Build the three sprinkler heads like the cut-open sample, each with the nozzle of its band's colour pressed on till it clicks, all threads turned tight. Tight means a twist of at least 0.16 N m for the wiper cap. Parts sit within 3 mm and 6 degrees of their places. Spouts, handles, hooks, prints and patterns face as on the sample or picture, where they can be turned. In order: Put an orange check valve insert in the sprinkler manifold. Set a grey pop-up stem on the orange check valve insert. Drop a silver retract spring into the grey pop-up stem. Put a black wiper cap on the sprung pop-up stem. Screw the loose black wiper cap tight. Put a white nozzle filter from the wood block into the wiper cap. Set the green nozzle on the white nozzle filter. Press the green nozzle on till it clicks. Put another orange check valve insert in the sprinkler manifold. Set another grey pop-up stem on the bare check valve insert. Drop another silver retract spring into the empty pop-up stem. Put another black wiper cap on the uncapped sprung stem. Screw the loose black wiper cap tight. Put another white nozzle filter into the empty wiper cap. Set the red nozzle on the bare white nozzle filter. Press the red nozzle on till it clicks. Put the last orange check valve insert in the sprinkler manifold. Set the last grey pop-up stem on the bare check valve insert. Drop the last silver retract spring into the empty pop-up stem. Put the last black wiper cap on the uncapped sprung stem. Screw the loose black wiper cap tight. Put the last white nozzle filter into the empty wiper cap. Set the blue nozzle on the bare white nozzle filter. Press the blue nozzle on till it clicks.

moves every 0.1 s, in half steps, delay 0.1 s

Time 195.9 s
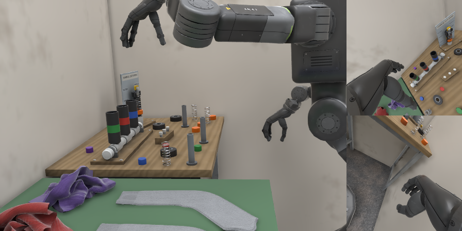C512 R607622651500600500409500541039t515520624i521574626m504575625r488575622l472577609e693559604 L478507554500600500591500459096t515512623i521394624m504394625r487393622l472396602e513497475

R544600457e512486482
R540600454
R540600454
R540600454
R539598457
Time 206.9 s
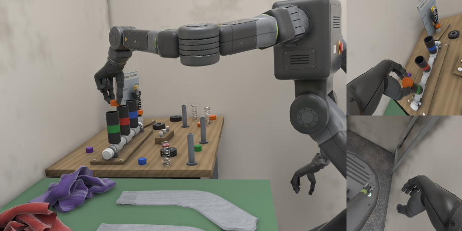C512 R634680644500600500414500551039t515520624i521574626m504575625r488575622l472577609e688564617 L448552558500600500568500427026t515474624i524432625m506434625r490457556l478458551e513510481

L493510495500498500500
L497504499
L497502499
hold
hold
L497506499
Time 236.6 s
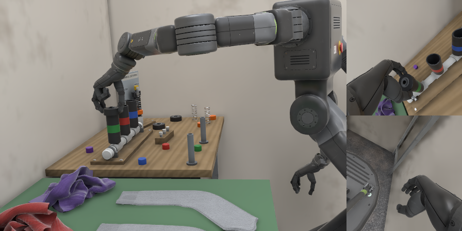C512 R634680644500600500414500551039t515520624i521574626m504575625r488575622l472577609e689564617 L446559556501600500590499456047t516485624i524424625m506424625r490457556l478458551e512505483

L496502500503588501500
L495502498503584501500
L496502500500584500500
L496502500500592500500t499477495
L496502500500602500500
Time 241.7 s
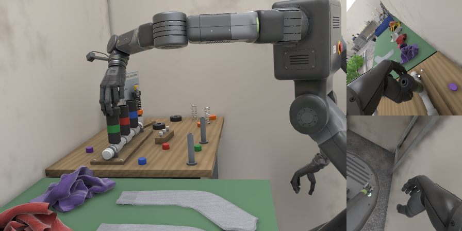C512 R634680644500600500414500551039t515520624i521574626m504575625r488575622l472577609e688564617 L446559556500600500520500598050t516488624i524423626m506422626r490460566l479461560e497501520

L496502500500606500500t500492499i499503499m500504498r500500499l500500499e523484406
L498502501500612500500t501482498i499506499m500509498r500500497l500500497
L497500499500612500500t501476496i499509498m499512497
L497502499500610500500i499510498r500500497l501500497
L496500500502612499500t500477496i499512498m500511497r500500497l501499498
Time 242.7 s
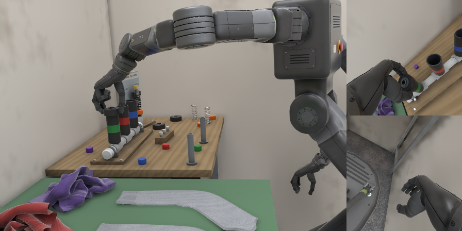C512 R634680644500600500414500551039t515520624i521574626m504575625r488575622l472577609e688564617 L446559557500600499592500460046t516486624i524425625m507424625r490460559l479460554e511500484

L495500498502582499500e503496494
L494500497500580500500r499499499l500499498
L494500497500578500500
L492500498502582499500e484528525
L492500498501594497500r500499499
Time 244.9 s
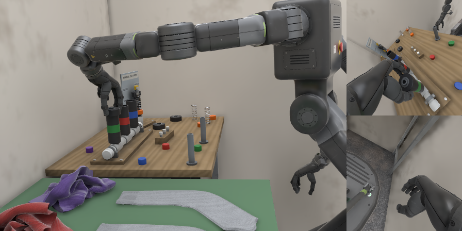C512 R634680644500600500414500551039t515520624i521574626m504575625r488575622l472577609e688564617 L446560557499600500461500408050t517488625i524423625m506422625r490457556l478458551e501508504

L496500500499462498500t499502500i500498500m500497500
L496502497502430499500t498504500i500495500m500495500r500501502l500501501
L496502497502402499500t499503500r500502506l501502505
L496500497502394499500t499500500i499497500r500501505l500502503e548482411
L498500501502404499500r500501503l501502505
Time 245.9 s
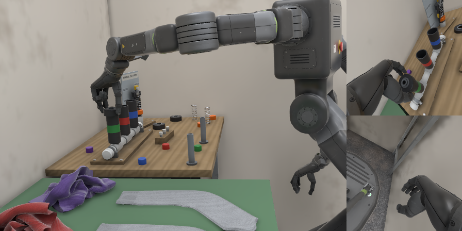C512 R634680644500600500414500551039t515520624i521574626m504575625r488575622l472577609e688564617 L446560557500600500575500434058t515490625i523417625m506417625r490459563l478461558e513504482

L495502498502404499500r500500502
L495500498500396500500
L495502498500386500500r500501501e463498558
L496500500500380500500
L495500498499376498500
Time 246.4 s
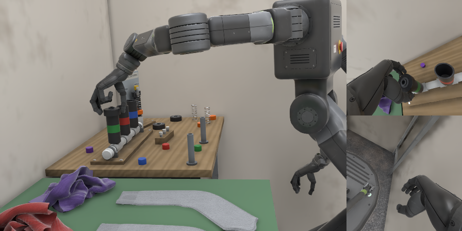C512 R634680644500600500414500551039t515520624i521574626m504575625r488575622l472577609e688564617 L446560557500600501599500513058t515490625i523417625m506417625r490460566l479461560e508504488

L496500497499376498500e458502597
L498504496499376498500
L499502498499376498500e469502604
L500504500498378496500e477488603
L500502500498410496500e485478578
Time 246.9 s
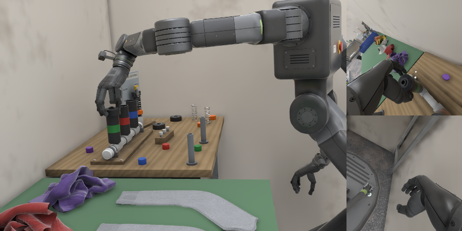C512 R634680644500600500414500551039t515520624i521574626m504575625r488575622l472577609e688564617 L446560556499600501540499592058t515490625i523417625m506417625r490460566l479461560e499505511

L498500501499454498500
hold
hold
L496502497
hold
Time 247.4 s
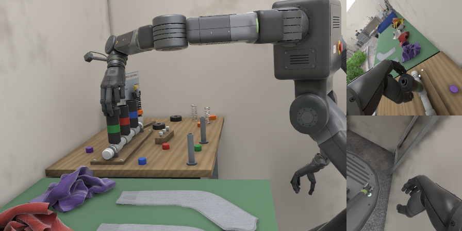C512 R634680644500600500414500551039t515520624i521574626m504575625r488575622l472577609e688564617 L446559556500600500510500599058t515490625i523417625m506417625r490460566l479461560e497502522

hold
L496502497
hold
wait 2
L497500499500502500500t500499500i500501500m500501500
L497500499500506500500t500495500i500505500m500505500e502488490
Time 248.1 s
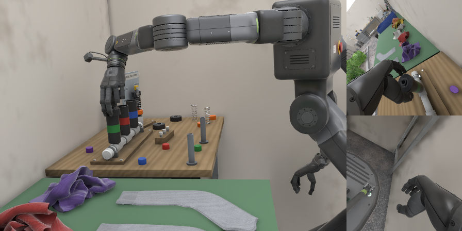C512 R634680644500600500414500551039t515520624i521574626m504575625r488575622l472577609e688564617 L446560556500600500511500599058t515490625i523417625m506417625r490460566l479461560e497502522

L496500500500510500500e502482490
L496502500500518500500t499500500i500505500m500505500e503478485
L496502500500550500500i500505500m500505500
L497502499500584500500i500505500m500501500
L497502499500606500500t500501500i500505500m500499500
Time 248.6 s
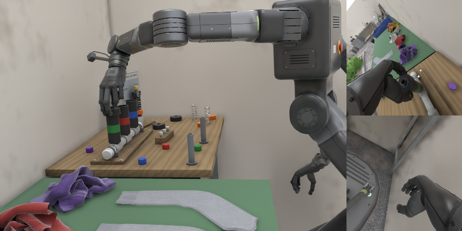C512 R634680644500600500414500551039t515520624i521574626m504575625r488575622l472577609e688564617 L446559556500600500526500597051t515489625i523423625m506422625r490460566l479461560e497499518

L497500499500612500500t500496500i500501500m500502500
L496502502500614500500t501486499i500505499m500506499r500500498l500500498
L496502502500612500500t501478497i499508498m500510497r500500497
L496502500500612500500t501477496i499510498m500510497l501500497
L496500500502610499500t500477496i499512498m500512497r500500497
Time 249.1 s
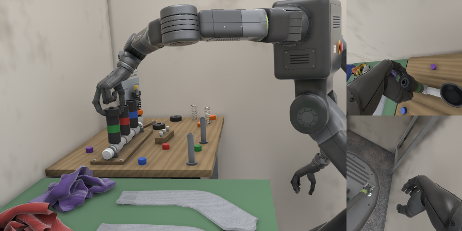C512 R634680644500600500414500551039t515520624i521574626m504575625r488575622l472577609e688564617 L446560556500600500593500538047t516487625i524425625m506424625r490460564l479461558e504499496

L497500499502606499500r500500497l501499497e542500430
L497500499503600501500r500500497
L496500500501594502500r500500497l500500498
L495500498500586500500r500499497l500500498
L495500498502582499500
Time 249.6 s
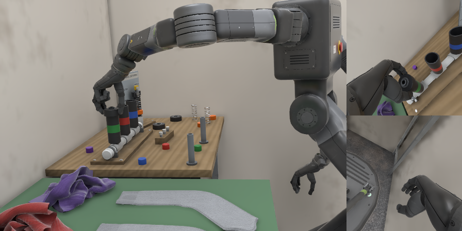C512 R634680644500600500414500551039t515520624i521574626m504575625r488575622l472577609e688564617 L446560557500600500588500453046t516486624i524425625m507424625r491460560l479460555e512500482

L495500498502580499500l500499498
L495500498502580499500r499499498
L495500498500582500500e484530525
L495500498499592498500
L495500496501604497500r500498499l500499499
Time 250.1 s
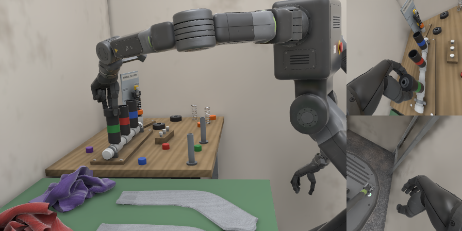C512 R634680644500600500414500551039t515520624i521574626m504575625r488575622l472577609e688564617 L446560557499600499539500408046t516486625i524425625m507425625r490459557l479459552e511503485

L494500497501612497500
L496500497501602497500
L496500497501566497500
L495500498501528497500
Lt497478496i498513497
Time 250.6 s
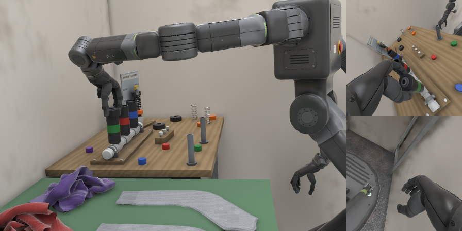C512 R634680644500600500414500551039t515520624i521574626m504575625r488575622l472577609e688564617 L446560557500600500461500408046t517486625i524424625m507424625r490457556l478458551e501508504

hold
L496502500500500500500
hold
hold
hold
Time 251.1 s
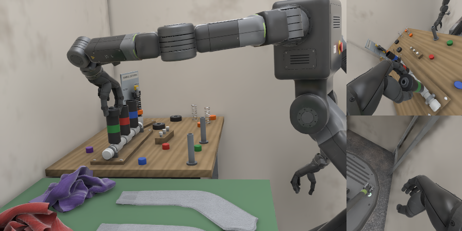C512 R634680644500600500414500551039t515520624i521574626m504575625r488575622l472577609e688564617 L446560557499600501458500409046t516486624i524425625m507424626r490457556l478458551e501508505

hold
L495500498499496498500t499488498i499507499m500507498
L494500497499494498500t500499500i500501500m500501500
L494500497499492498500t500501500i500499500m500499500
L494500497499490498500t500502500i500499500m500499500
L495500498499478498500t500502500i500499500m500499500
L495500498501460497500t500503500i499498500m500498500
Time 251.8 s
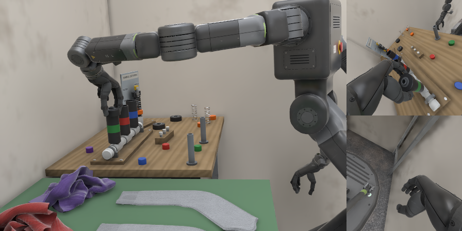C512 R634680644500600500414500551039t515520624i521574626m504575625r488575622l472577609e688564617 L446560557499600500461500408051t516488624i524422625m507422626r490457556l478458551e501508504

L495502498501428497500t500503500i499495500m500494500r500501502l500501501
L495502498501402497500t499501500i499494500r500502506l500501503
L497500499502396499500i500496500m499497500r500501504l500501503e548480411
L498500501502404499500i500499500r500503504l501501506
L498500501502410499500i500501500r500502504l500500503
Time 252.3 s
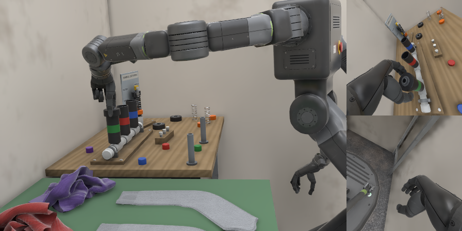C512 R634680644500600500414500551039t515520624i521574626m504575625r488575622l472577609e688564617 L446560556500600499520499402059t515490624i523416625m507416626r490459560l478459554e509507488

L496502502502414499500l500500503
L496502502502418499500l500500502
L496502500499416498500r500500502
L496502497499410498500
L495500498500404500500r500499501
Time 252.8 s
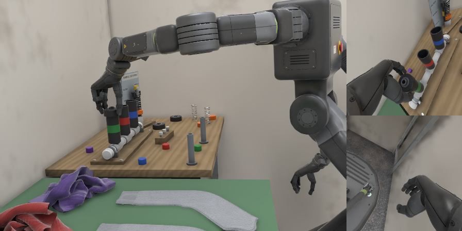C512 R634680644500600500414500551039t515520624i521574626m504575625r488575622l472577609e688564617 L446560556501600500580499439059t515490624i523416625m506416626r490461564l478460558e513504481

L496502500501396502500r500499501l501501501
L496500500500386500500
L496502500500378500500e455500578
L495500498499376498500
L496502497497378499500
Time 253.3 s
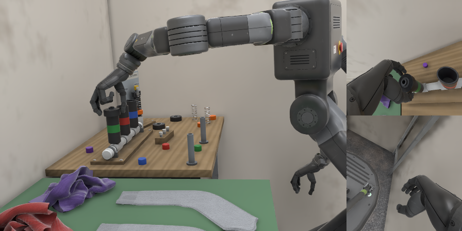C512 R634680644500600500414500551039t515520624i521574626m504575625r488575622l472577609e688564617 L446560556500600501597500524059t515490624i523416625m506416626r490460566l479461560e506505492

L498502496499378498500
L499504498499378498500e470504602
L500502500499376498500e476484603
L500502500498408496500e485476578
L497498499499454498500
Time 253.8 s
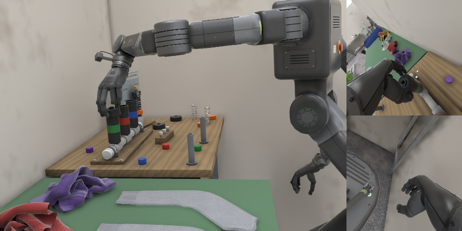C512 R634680644500600500414500551039t515520624i521574626m504575625r488575622l472577609e688564617 L446560556499600501530500595059t515490624i523417625m506416626r490460566l479461560e498505516

hold
hold
hold
L496502502500504500500t500496500i500504500m500504500
L496502502500506500500t500495500i500505500m500506500e501488493
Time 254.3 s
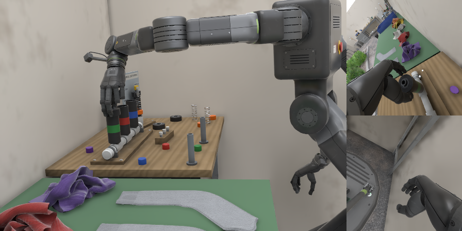C512 R634680644500600500414500551039t515520624i521574626m504575625r488575622l472577609e688564617 L446560556500600500511500599059t515490624i523417625m506416626r490460566l479461560e497503521

L497502499500510500500i500505500e500484491
L496502497500518500500t500501500i500505500m500506499e502482483
L496502497500550500500i500505500m500506499
L495502498500584500500i500505500m500502500
L496502500500606500500i500502500m501500500e523484406
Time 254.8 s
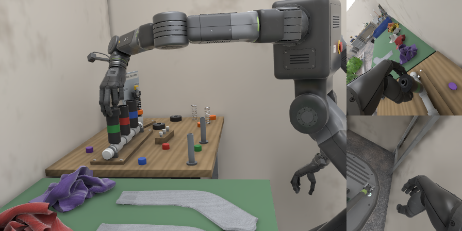C512 R634680644500600500414500551039t515520624i521574626m504575625r488575622l472577609e688564617 L446560556500600500526500597050t515489625i523424626m506424625r490460566l479461560e497501518

L496502502500610500500t500490499i500502499m500503499r500500499l500500499
L498502501500612500500t500481498i500506499m500507498r500500497l500500497
L496502502500614500500t500476496i499510498m499510497
L496500500502612499500r500500497l501500497
L496500500502612499500t500477496i499512498m500512497r500500497l501499497
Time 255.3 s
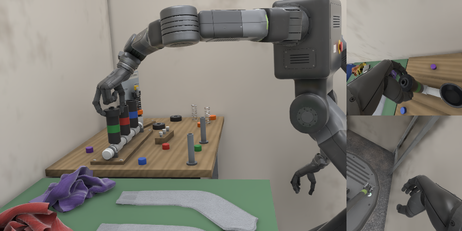C512 R634680644500600500414500551039t515520624i521574626m504575625r488575622l472577609e688564617 L446560556500600500593500538047t516487624i524425625m506425625r490460564l479461557e504499496

L496500497500606500500r500500497
L496500497501600502500i499513498r500500497l500500498
L496500497502594499500r500500497l500500498
L495500498502586499500
L495500498502582499500e503496494
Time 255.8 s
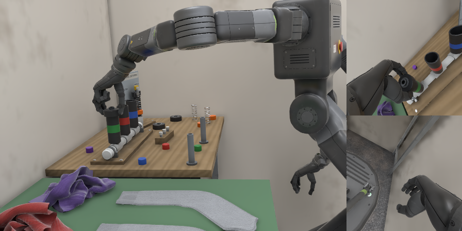C512 R634680644500600500414500551039t515520624i521574626m504575625r488575622l472577609e688564617 L446560557500600499588500453047t516487624i524425626m507425625r491460559l479460554e512501482

L496500497502580499500r499499498l500499498
L495500498502580499500
L495500498500582500500e484528525
L494500497500592500500r500498499l500499499
L495500496499604498500
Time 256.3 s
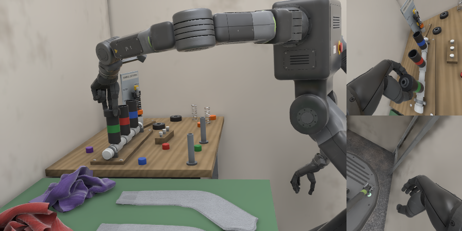C512 R634680644500600500414500551039t515520624i521574626m504575625r488575622l472577609e688564617 L446560557499600499538500408047t517487624i524425626m507425625r490459557l478459551e510503485

L495500496501610497500
L496500497501602497500t498478496r500499500
L496500497501566497500
L495500498499530498500
hold
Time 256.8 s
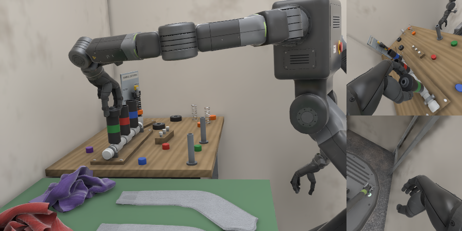C512 R634680644500600500414500551039t515520624i521574626m504575625r488575622l472577609e688564617 L446560557500600500461500408047t517486624i524424626m507425625r490457556l478458551e501508504

hold
L496502500500500500500
hold
hold
hold
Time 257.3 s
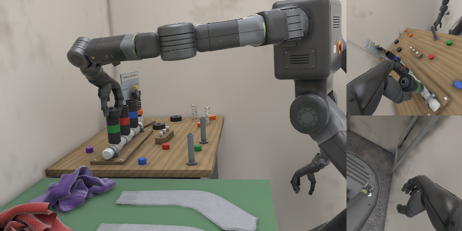C512 R634680644500600500414500551039t515520624i521574626m504575625r488575622l472577609e688564617 L446560557499600500457500410047t516486624i524425626m507425625r490457556l478458551e501508505

hold
L496502500500500500500
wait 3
L495500498499496498500t499486498i499509498m500508498
L492500497498492496500t500497500i500502500m500502500
L492500498499490498500t500501500i500499500m500499500
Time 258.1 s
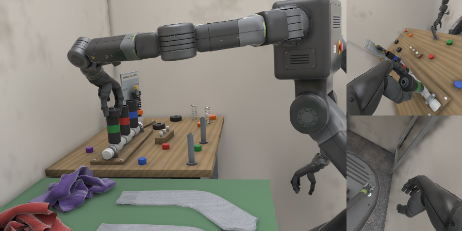C512 R634680644500600500414500551039t515520624i521574626m504575625r488575622l472577609e688564617 L447560557499600500458500409047t516487624i524425626m507425625r490457556l478458551e501508505

L494500497499488498500t500501500i500499500m500499500
L495500498501480497500t500502500i500498500m500499500
L495500498501462497500t500503500i499498500m500498500
L495502498500430500500t500504500i499493500m500494500r500501502l500501501
L496502497500402500500t499501500i499495500r500501504l501502505
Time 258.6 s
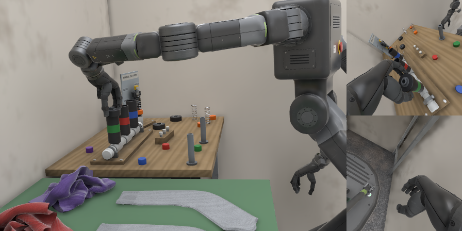C512 R634680644500600500414500551039t515520624i521574626m504575625r488575622l472577609e688564617 L446560557500600500472500404053t516489624i524421626m507421626r490457556l478458551e502508501

L497500499500394500500l500501504e548478411
L498500501502400499500m499499500r500501506l501502504
L496500502502408499500r500501505l500501504
L498504501502414499500r500501505l501501504
L496500500502416499500r500500502
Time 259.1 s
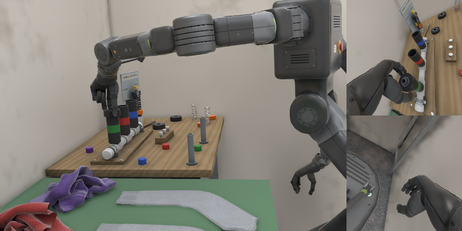C512 R634680644500600500414500551039t515520624i521574626m504575625r488575622l472577609e688564617 L446560556500600499549499413059t515490624i523416626m506416626r490459563l479461556e511504483

L497502499500416500500r500500501
L495500498500410500500r500500501l500500501
L495502498500404500500
L495502498500394500500
L495502498500386500500
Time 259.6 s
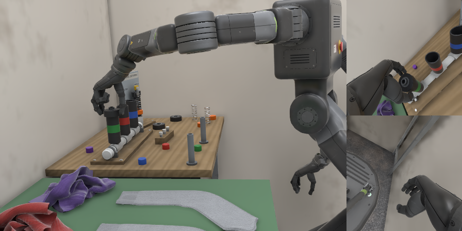C512 R634680644500600500414500551039t515520624i521574626m504575625r488575622l472577609e688564617 L446560556500600500595500469059t515490624i523416626m506416626r490459566l479461559e511503483

L496502500500378500500e455502578
L495500498500376500500
L497500499499376498500e455500603
L499502498498376496500
L499502498498376496500e471502604
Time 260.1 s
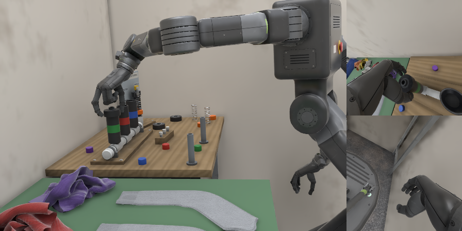C512 R634680644500600500414500551039t515520624i521574626m504575625r488575622l472577609e688564617 L445560556499600501579500562059t515490624i523416626m506416626r490459566l479461560e502505502

L499504498498380496500t500499500e477486603
L500502500499414498500
L498500501500458500500
L499500498500490500500
hold
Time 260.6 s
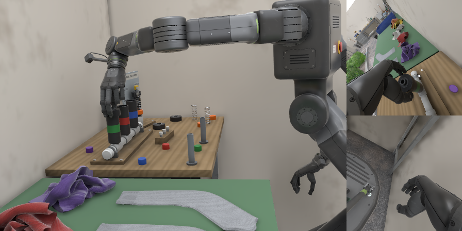C512 R634680644500600500414500551039t515520624i521574626m504575625r488575622l472577609e688564617 L446560556500600500511500599059t515490624i523416626m506416626r490459566l479461560e497504521

hold
L496502500499504498500t500496500i500503500m500505500e501488497
L496502500499506498500t500495500i500504500e502480495
L496500500500510500500t499500500m500506500e502478490
L497502499500518500500i500505500m500506500e502486483
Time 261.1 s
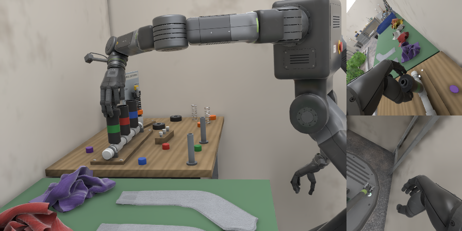C512 R634680644500600500414500551039t515520624i521574626m504575625r488575622l472577609e688564617 L446560556500600500512500599054t515488624i523419626m506420626r490459566l479461560e497502522

L496502497500550500500i500505500m500506500
L496502500500584500500i500505499m500501499
L496502500502606499500i501506500e520482410
L497502499502612499500t500499500i500501500m501502499
L498500501500612500500t501491499i500504499m500506499r500500499l500499499
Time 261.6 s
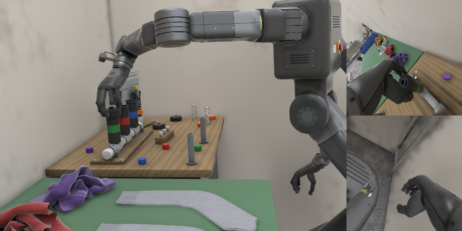C512 R634680644500600500414500551039t515520624i521574626m504575625r488575622l472577609e688564617 L445560556500600500558500582050t515490624i524425625m506424625r490459566l479461560e499499510

L496500502500612500500t501482498i499507498m500509498r500500497l501500497
L496500502500612500500t501477497i499511498m500511497
L496500502502610499500i499512498r500500497l501500497
L498500501503606501500t500478497i499513498m500512497r500500497l501500497
L498500501503600501500
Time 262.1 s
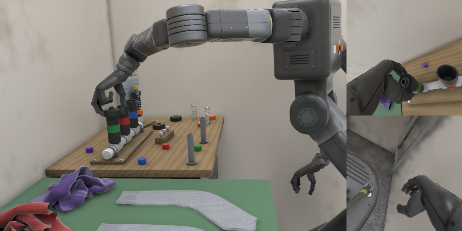C512 R634680644500600500414500551039t515520624i521574626m504575625r488575622l472577609e688564617 L446561556501600499600499501046t516487624i524425625m506426625r490460563l479461557e508499489

L498500501501594502500r500500497l500500498e524498465
L497500499500586500500
L497500499502582499500r500500497l500499498
L497500499502580499500
L497500499502580499500
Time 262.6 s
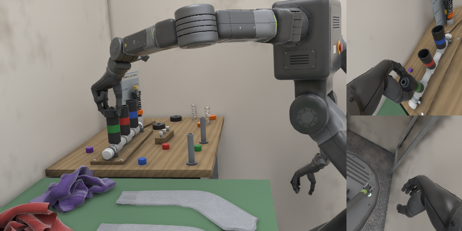C512 R634680644500600500414500551039t515520624i521574626m504575625r488575622l472577609e688564617 L446561557500600499572500431046t515487624i524425626m506426625r491460559l479461553e512500482

L497500499499584498500r499499498l500499499e481530528
L496500497499592498500
L498502496501604497500
L498502496501610497500r500498499l500499499
L498502496501604497500
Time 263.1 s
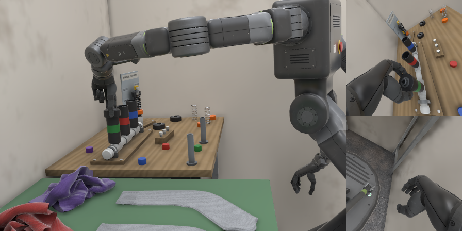C512 R634680644500600500414500551039t515520624i521574626m504575625r488575622l472577609e688564617 L446561557499600499506500400046t516486625i524424626m506425626r490459557l479459552e507506491

L498500496501568497500
L498500496499530498500
L497500495499506498500
hold
L497502499500500500500
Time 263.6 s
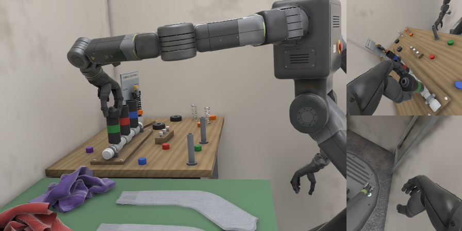C512 R634680644500600500414500551039t515520624i521574626m504575625r488575622l472577609e688564617 L446561557499600501458500409046t516486625i524424626m506425626r490457556l478458551e501508505

hold
hold
hold
hold
L496502500500500500500
hold
